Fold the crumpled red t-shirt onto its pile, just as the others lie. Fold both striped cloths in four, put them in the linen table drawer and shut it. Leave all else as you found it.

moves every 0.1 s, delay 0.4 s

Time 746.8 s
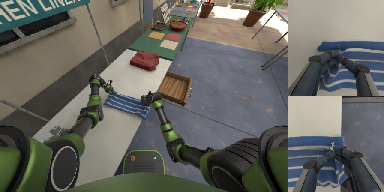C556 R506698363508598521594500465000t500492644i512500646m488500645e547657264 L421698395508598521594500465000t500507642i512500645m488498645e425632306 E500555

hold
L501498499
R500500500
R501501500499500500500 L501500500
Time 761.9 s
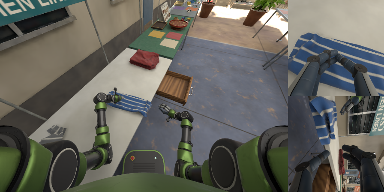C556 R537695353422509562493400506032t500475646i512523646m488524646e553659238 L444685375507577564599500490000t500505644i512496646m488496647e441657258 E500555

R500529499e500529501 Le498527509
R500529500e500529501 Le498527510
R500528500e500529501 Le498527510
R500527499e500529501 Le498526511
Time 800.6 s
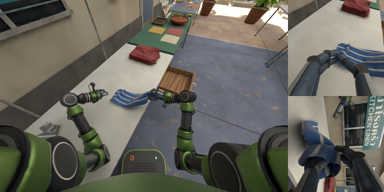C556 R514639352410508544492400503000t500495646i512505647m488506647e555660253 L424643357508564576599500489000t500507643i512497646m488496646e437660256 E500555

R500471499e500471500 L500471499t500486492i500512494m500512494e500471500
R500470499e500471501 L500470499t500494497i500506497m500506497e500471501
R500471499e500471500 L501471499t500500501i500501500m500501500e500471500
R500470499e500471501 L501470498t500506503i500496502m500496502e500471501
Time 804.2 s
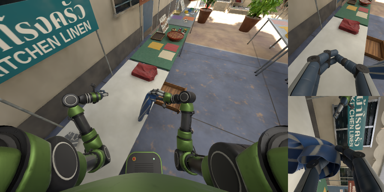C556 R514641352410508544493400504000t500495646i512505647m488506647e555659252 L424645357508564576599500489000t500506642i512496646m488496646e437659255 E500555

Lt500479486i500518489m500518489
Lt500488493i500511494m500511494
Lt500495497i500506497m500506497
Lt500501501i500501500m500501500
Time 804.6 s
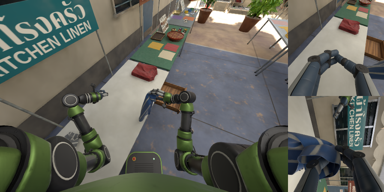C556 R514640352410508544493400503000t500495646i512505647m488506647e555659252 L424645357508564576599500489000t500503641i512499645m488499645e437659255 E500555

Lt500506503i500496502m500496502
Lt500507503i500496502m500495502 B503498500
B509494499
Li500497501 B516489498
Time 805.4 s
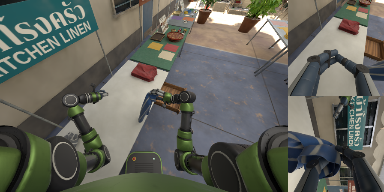C555 R514640352410508544492400503000t500495646i512505647m488506647e556659253 L425645358508564577599500489000t500507642i512496646m488496646e438659256 E500555

Lt500481489i500516491m500516491 B546469496
Lt500490494i500509495m500510495 B550467495
Lt500496498i500504498m500505498 B553464495
Lt500502501i500500501m500500501 B556462495
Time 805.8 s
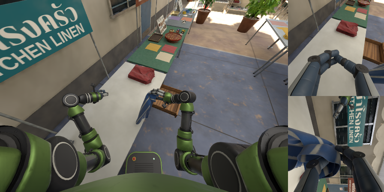C555 R514640352410508544492400503000t500495646i512505647m488506647e554659251 L425645358508564577599500489000t500502640i512500644m488500644e436659253 E500555

Lt500508503i500495502m500495502 B559460495
Lt500507503i500496502m500495502 B560460494
B560460494
Lm500498501 B559460494
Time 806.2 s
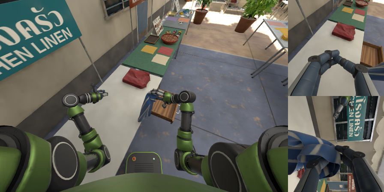C555 R514640352410508544492400503000t500495646i512505647m488506647e554659250 L424645358508564576599500489000t500501640i512500644m488500645e436659252 E500555

Lt500491496i500507496m500508496 B557461495
Lt500479488i500517490m500518490 B555463495
Lt500474483i500522487m500522487 B552465495
Lt500482489i500516491m500516491 B548467496
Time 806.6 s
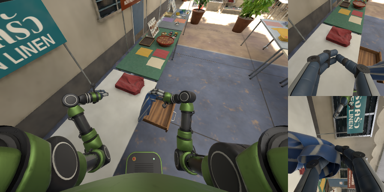C556 R514640352410508544493400504000t500495646i512505647m488506647e553659249 L424645357508564576599500489000t500508643i512496647m488495647e435659251 E500555

Lt500491495i500509495m500509495 B544470496
Lt500497498i500504498m500504498 B539474496
Lt500502501i500499501m500499501 B533478497
Lt500508504i500495503m500495503 B526482498
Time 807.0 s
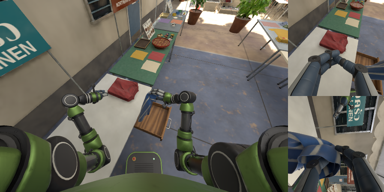C556 R514640351410508544493400504000t500495646i512505647m488506647e553659249 L424645357508564576599500489000t500500639i512501644m488501644e435659251 E500555

Lm500495502 B520487498
Li500496502 B513492499
B506496500
Lt500499499i500502499m500502499
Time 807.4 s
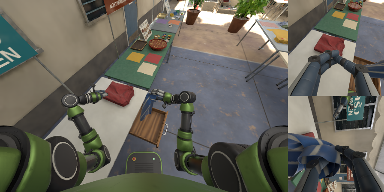C556 R514640351410508543493400504000t500495646i512505647m488506647e553659249 L424645356508564576599500489000t500502640i512499645m488499645e436659252 E500555

Lt500486493i500512494m500512494
Lt500475485i500521487m500521488
Lt500476485i500520488m500520488
Lt500486491i500513492m500514492
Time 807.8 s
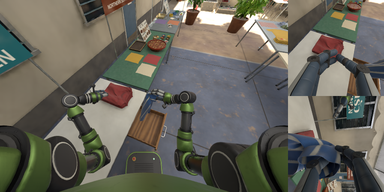C556 R514640351410508543493400504000t500495646i512505647m488506647e555659251 L424645356508564576599500489000t500508643i512495647m488495647e437659253 E500555

Lt500493496i500508496m500508496
Lt500499499i500503499m500503499
Lt500504502i500498501m500498501
Lt500507503i500495502m500495502
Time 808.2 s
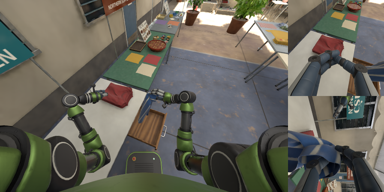C555 R514640352410508544492400503000t500495646i512505647m488506647e556659253 L424645357508564576599500489000t500500639i512500644m488500644e438659255 E500555

Li500496502m500496502
hold
hold
Lt500497500i500503499m500503499
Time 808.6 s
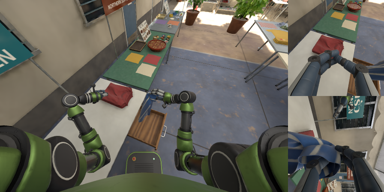C556 R514640352410508544493400503000t500495646i512505647m488506647e555659252 L424645357508564576599500489000t500503640i512499645m488498645e437659255 E500555

Lt500485492i500513493m500513493
Lt500475484i500522487m500522487
Lt500476484i500521487m500521487
Lt500485491i500514492m500514492
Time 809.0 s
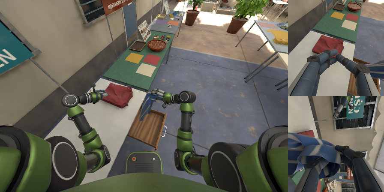C556 R514640352410508544493400503000t500495646i512505647m488506647e555659252 L424645357508564576599500489000t500508643i512495647m488495647e437659255 E500555

Lt500492496i500508496m500508496
Lt500498500i500503499m500503499
Lt500504502i500498501m500498501
Lt500508503i500495502m500495502
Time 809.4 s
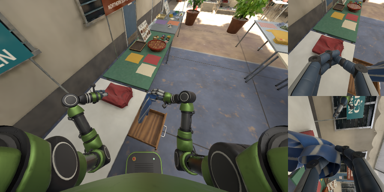C556 R514640352410508544493400503000t500495646i512505647m488506647e555659252 L424645357508564576599500489000t500500639i512501644m488501644e437659255 E500555

Lm500496502
hold
hold
Lt500494497i500506497m500506497
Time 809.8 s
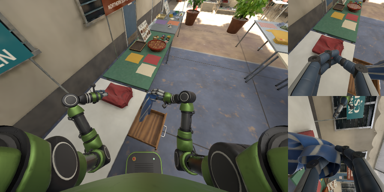C556 R514640352410508544493400503000t500495646i512505647m488506647e555659252 L424645357508564576599500489000t500502640i512499645m488499645e437659255 E500555

Lt500481490i500515492m500516491
Lt500473483i500522486m500523486
Lt500480488i500517490m500517490
Lt500489494i500511494m500511494
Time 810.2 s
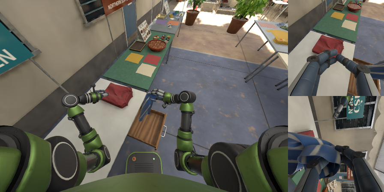C556 R514640352410508544493400503000t500495646i512505647m488506647e555659252 L424645357508564576599500489000t500508643i512496646m488496647e437659255 E500555

Lt500495498i500506498m500505498
Lt500501501i500501500m500501500
Lt500507503i500496502m500496502
Lt500508503i500496502m500495502
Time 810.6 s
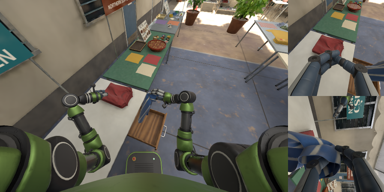C556 R514640352410508544493400503000t500495646i512505647m488506647e555659252 L424645357508564576599500489000t500500639i512501643m488501644e437659255 E500555

Li500496502
hold
Lt500501501i500499500m500499500
Lt500487494i500511495m500511495
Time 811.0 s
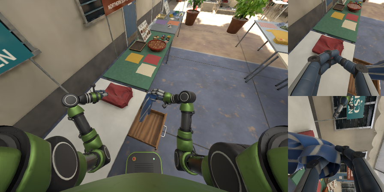C556 R514640352410508544493400503000t500495646i512505647m488506647e555659252 L424645357508564576599500489000t500503641i512498645m488498646e437659255 E500555

Lt500476485i500520488m500520488
Lt500476484i500521487m500521487
Lt500485491i500514492m500514492
Lt500492496i500508496m500508496
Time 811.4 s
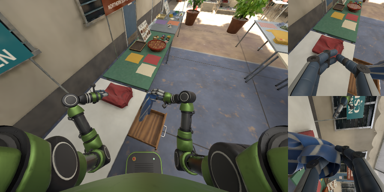C556 R514640352410508544493400503000t500495646i512505647m488506647e555659252 L424645357508564576599500489000t500508643i512496647m488496646e437659255 E500555

Lt500498499i500503499m500503499
Lt500504502i500498501m500498501
Lt500508503i500495502m500495502
Lt500507503i500496502m500496502
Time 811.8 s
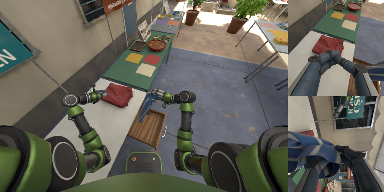C556 R514640352410508544493400503000t500495646i512505647m488506647e555659252 L424645357508564576599500489000t500500639i512501644m488500644e437659255 E500555

hold
hold
Lt500493497i500506497m500506497
Lt500481490i500516492m500516492
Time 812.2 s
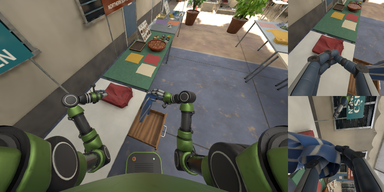C556 R514640352410508544493400503000t500495646i512505647m488506647e555659252 L424645357508564576599500489000t500504640i512497646m488497645e437659255 E500555

R502501499500500499500 Lt500473483i500523486m500523486
R505504499 Lt500481489i500516491m500516491
R509508500499500497500 Lt500491495i500509495m500509495
R514512500498499495500 Lt500497499i500504498m500504498
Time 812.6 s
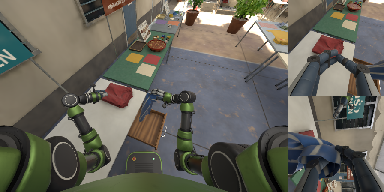C556 R514640352410508544493400503000t500495646i512505647m488506647e555659252 L424645357508564576599500489000t500506641i512498646m488498645e437659255 E500555

R518516501497499494500 Lt500503502i500499501m500499501
R522519502497499493500 Lt500508503i500495502m500495502
R523521502497499492500 Lt500507503i500496502m500496502
R524522502497499491500
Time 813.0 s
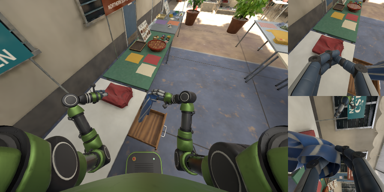C556 R515642352410510543491401504000t500495646i512505647m488506647e556659252 L424645357508564576599500489000t500501639i512500644m488500644e437659255 E500555

R524522502497499491500
R524522501496500491500 Lt500497499i500504498m500504498
R524522501496500490500 Lt500484492i500514493m500514493
R523522499496501488500 Lt500474484i500522487m500522487
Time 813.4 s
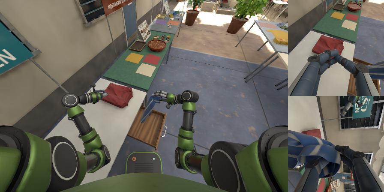C556 R522648353411518542483402507000t500495646i512505647m488506647e556659254 L424645357508564576599500489000t500506642i512497646m488496646e437659255 E500555

R523521498496503486500 Lt500478485i500519488m500519488
R523521497496504484500 Lt500487492i500512493m500512493
R523521496496505483500 Lt500494497i500506497m500506497
R522521495496505482500 Lt500499500i500501500m500502500
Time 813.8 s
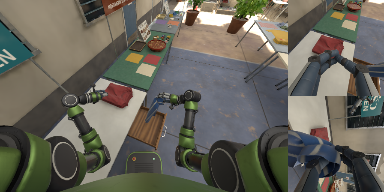C556 R529656353413529540473404511000t500495645i512505647m488506647e557659255 L424645357508564576599500489000t500503641i512499645m488499645e437659255 E500555

R521519495497505483500 Lt500505503i500497502m500497502
R518517495497505484500 Lt500507503i500496502m500495502
R514513496497504487500 Li500496501
R510509496498503491500 Lt500506502
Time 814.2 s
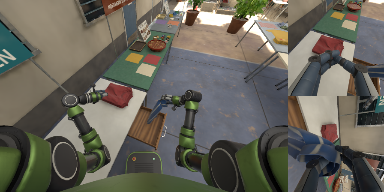C556 R537663353421545542458411516000t500496645i512506647m488506647e557659256 L424645357508564576599500489000t500501640i512500644m488500644e437659255 E500555

R506505498 Lt500504501
Lt500496498i500504498m500504498
Lt500483492i500514493m500514493
R501500499500500499500 Lt500474484i500522487m500522487
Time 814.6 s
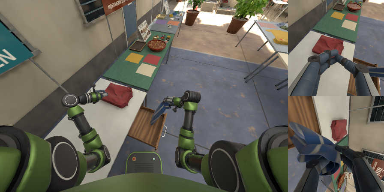C556 R543669352432558544445419521000t500496645i512506647m488506647e557659254 L424645357508564576599500489000t500506642i512496646m488496647e437659255 E500555

Lt500478486i500519489m500519489
Lt500487492i500512493m500513493
Lt500494497i500507497m500507497
Lt500499500i500502499m500502499
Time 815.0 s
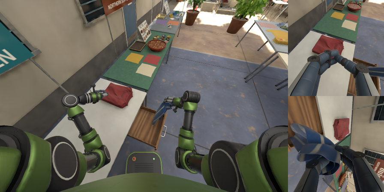C556 R544670352434560544443421522000t500496645i512506647m488506647e556659254 L424645357508564576599500489000t500503641i512499645m488499645e437659255 E500555

Lt500505502i500497501m500497501
Lt500507503i500496502m500496502
hold
Lt500506502m500497501
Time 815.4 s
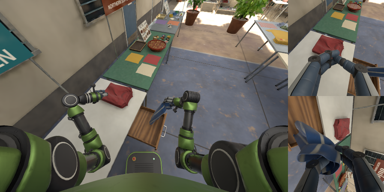C556 R544670352434561544442421522000t500496645i512506647m488506647e556659254 L424645357508564576599500489000t500501640i512500644m488500645e437659255 E500555

Li500498501
Lt500499500i500502499m500502499
Lt500485493i500512494m500512494
Lt500475485i500521488m500521488
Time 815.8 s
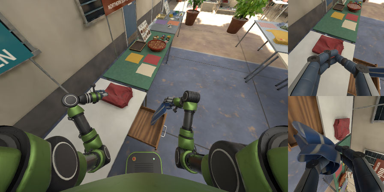C556 R544670352434561544442421522000t500496645i512506647m488506647e556659254 L424645357508564576599500489000t500506642i512496646m488496646e437659255 E500555

Lt500476485i500520488m500520488
Lt500485491i500514492m500514492
Lt500492496i500508496m500508496
Lt500498499i500503499m500503499
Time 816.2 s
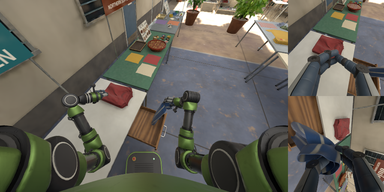C556 R544670352434561544442421522000t500496645i512506647m488506647e556659254 L424645357508564576599500489000t500504641i512499645m488499645e437659255 E500555

Lt500504502i500498501m500498501
Lt500507503i500495502m500496502
Lm500496502
hold
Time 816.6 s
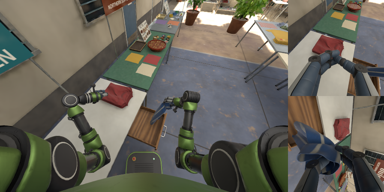C556 R544670352434561544442421522000t500496645i512506647m488506647e556659254 L424645357508564576599500489000t500501640i512500644m488500644e437659255 E500555

hold
Lt500499500i500502499m500502499
Lt500486493i500512494m500512494
Lt500475485i500521488m500521488
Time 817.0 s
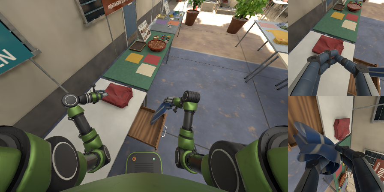C556 R544670352434561544442421522000t500496645i512506647m488506647e556659254 L424645357508564576599500489000t500506642i512496646m488496646e437659255 E500555

Lt500476484i500521487m500521487
Lt500485491i500514492m500514492
Lt500493496i500508496m500508496
Lt500498499i500503499m500503499
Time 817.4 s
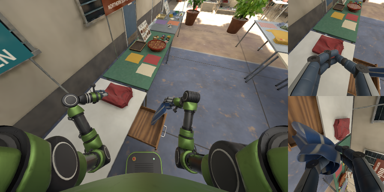C556 R544670352434561544442421522000t500496645i512506647m488506647e556659254 L424645357508564576599500489000t500504641i512498645m488499645e437659255 E500555

Lt500504502i500498501m500498501
Lt500507503i500496502m500495502
Li500496502
hold
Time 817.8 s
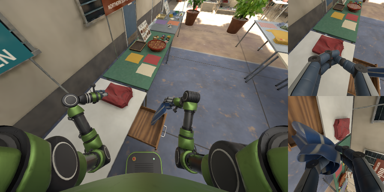C556 R544670352434561544442421522000t500496645i512506647m488506647e556659254 L424645357508564576599500489000t500501640i512500644m488500644e437659255 E500555

hold
Lt500499500i500502499m500502499
Lt500486493i500512494m500512494
R498499499 Lt500475485i500521488m500521488
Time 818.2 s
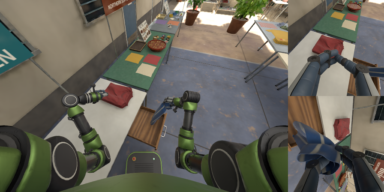C556 R544670352434561544442421522000t500496645i512506647m488506647e556659254 L424645357508564576599500489000t500506642i512496646m488496646e437659255 E500555

R495499501 Lt500476484i500521487m500521487
R489499503 Lt500485491i500514492m500514492
R484500507499499500500 Lt500492496i500508496m500508496
R478500509 Lt500498499i500503499m500503499
R473501512498498500500 Lt500503502i500499501m500499501
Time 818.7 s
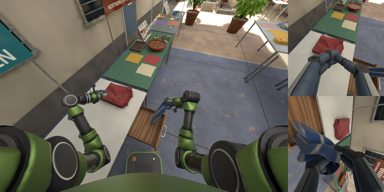C556 R544670352434561544442421522000t500496645i512506647m488506647e556659254 L424645357508564576599500489000t500502640i512500645m488500644e437659255 E500555

R469501513498498500500 Lt500507503i500496502m500496502
R468500514498498500500 Lt500507503i500496502m500496502
R467500514498498500500 Lt500506502
R468500514
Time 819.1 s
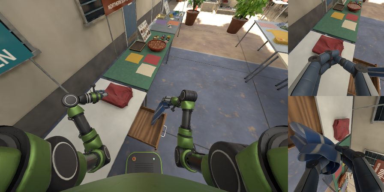C556 R539670354434561544442422523000t500496645i512506647m488506647e556659256 L424645357508564576599500489000t500501640i512500645m488500645e437659255 E500555

R467500514499498500500 Lt500499500i500501499m500501499
R468500514499498500500 Lt500486494i500511494m500511494
R469501513498498499500 Lt500476486i500520488m500520488
R471502513498498499500 Lt500475483i500521487m500521487
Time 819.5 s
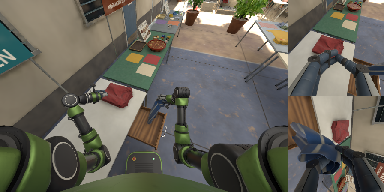C556 R530671358433562541442422523000t500496645i512506647m488506647e555658261 L424645357508564576599500489000t500507643i512496647m488496647e437659255 E500555

R475505511498498499500 Lt500484490i500515492m500515492
R481508508498498500500 Lt500492496i500508496m500508496
R489513504498498499500 Lt500498499i500503499m500503499
R496516501 Lt500504502i500498501m500499501
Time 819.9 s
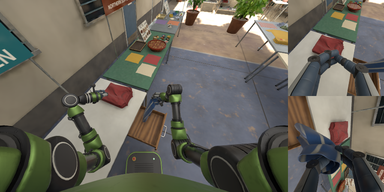C556 R519671363433563538441423523000t500496645i512506647m488506647e553657267 L424645357508564576599500489000t500502641i512499645m488499645e437659255 E500555

R501519499498498499500 Lt500508503i500495502m500495502
R505522497
R509523496498499499500
R512524495498499498500 Lm500497501
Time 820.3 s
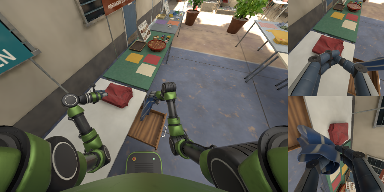C556 R512674366432565535440424524000t500496645i512506647m488506647e551655271 L424645357508564576599500489000t500501640i512500644m488500644e438659254 E500555

R516524493498499498500 Lt500500501i500501500m500501500
R519525492498498498500 Lt500487494i500511495m500511495
R521525490 Lt500476486i500520489m500520489
R523525490498499498500 Lt500475483i500521487m500521487
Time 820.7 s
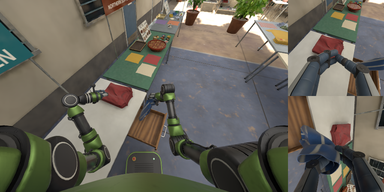C556 R513680366432566533439425524000t500496645i512506647m488506647e551656270 L424645357508564576599500489000t500507642i512496646m488496646e437659255 E500555

R523525490498499498500 Lt500484490i500514492m500514492
R524526490498499498500 Lt500492496i500508496m500508496
R523526490498499498500 Lt500498499i500503499m500503499
R523526490498499498500 Lt500504502i500498501m500498501
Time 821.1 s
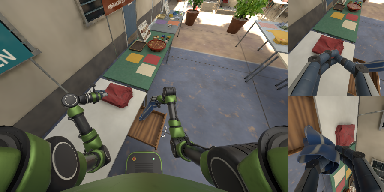C556 R518688364433568530437427525000t500496645i512506647m488506647e552656267 L424645357508564576599500489000t500503641i512499645m488499645e437659255 E500555

R523525490498499498500 Lt500508503i500495502m500495502
R523526490498499497500
R523525490498499496500 Lm500496502
R523526490498500495500
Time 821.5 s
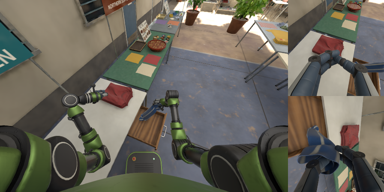C556 R526697361434570528435428526000t500496645i512506647m488506647e554657264 L424645357508564576599500489000t500501640i512500644m488500644e437659255 E500555

R523525490498500495500 Lt500500501i500501500m500501500
R522526490498500495500 Lt500487494i500511495m500511494
R522526490498500495500 Lt500476486i500520489m500520488
R522526490498500495500 Lt500475483i500521487m500521487
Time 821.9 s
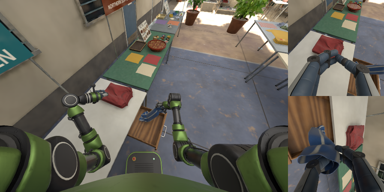C556 R533705358436572525433431526000t500496645i512506647m488506647e555658262 L424645357508564576599500489000t500507642i512496646m488496646e437659255 E500555

R523526490498500494500 Lt500484490i500514492m500515492
R522526490498500494500 Lt500492496i500508496m500508496
R521524491499500495500 Lt500498499i500503499m500503499
R519522492499500495500 Lt500504502i500498501m500498501
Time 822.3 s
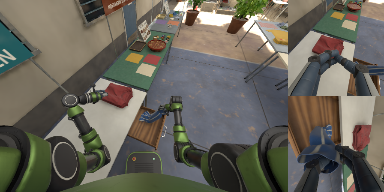C556 R540713355439576523429435528000t500496645i512506647m488506647e556658261 L424645357508564576599500489000t500503640i512500645m488499644e437659255 E500555

R516517493499500496500 Lt500508503i500495502m500495502
R512513495 Lt500507503m500496502
R507507496 Li500496502
hold
